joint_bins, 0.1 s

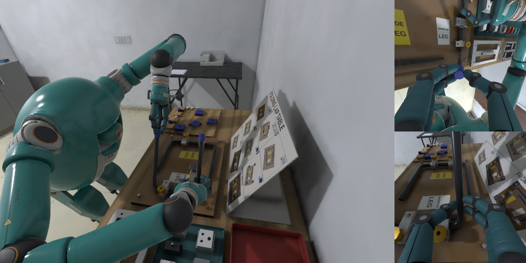R joints 71 71 -34 93 130 -64 23, 547 -153 73, 2 87 -49, 100 -2 0, 7, tips 0 -13 145, 12 11 146, -12 12 146. L joints 142 59 -81 117 -61 57 -3, 392 -64 204, 0 -51 -86, -1 -86 51, 9, tips 0 14 145, 12 -11 146, -12 -13 147. Torso joints 349. Base. Camera 647 -590 563, -18 82 -55, 98 19 -4

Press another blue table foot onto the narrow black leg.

128 128 128 128 128 128 128 0 128 128 128 128 128 128 128 128 128 128 128 128 128 128 128 128 0 128 136 132 128 123 131 128 121 131 128 128 128 128
